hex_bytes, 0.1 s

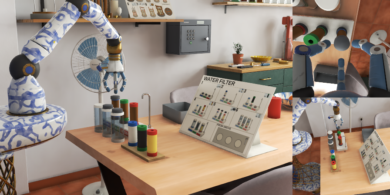R -157 331 1806, 0 100 0, -14 0 99, 57, tips 0 -37 146, 32 18 146, -32 18 146. Base. Camera 519, 0 20 98, 100 0 0

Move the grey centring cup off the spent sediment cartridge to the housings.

809804884800800800996800800800800800800800800800800800800
